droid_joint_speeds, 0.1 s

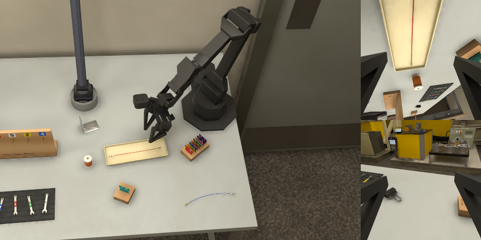R joints -85 -1 154 74 91 24, 267 -588 139, 93 35 -10, 35 -94 1, 66. L joints 56 -24 146 -1 26 -27, 225 224 97, 30 -44 -84, 95 17 25, 66. Camera 1200 125 1571, -57 12 -81, 10 99 7

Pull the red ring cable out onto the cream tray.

[0.00, 0.00, 0.00, 0.00, 0.00, 0.00, 0.00, 0.00, -0.15, -0.05, 0.04, 0.16, -0.03, 0.00]
